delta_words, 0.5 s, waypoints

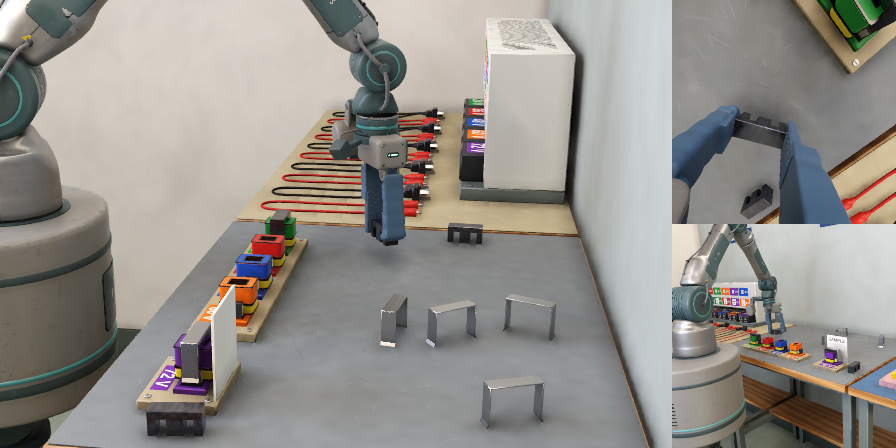R 65 437 1414, 1 100 0, -35 0 93, 54. Camera 481, 0 29 96, 100 0 0

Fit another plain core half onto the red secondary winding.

R left 87 up 52 near 47 cw 18 close 24
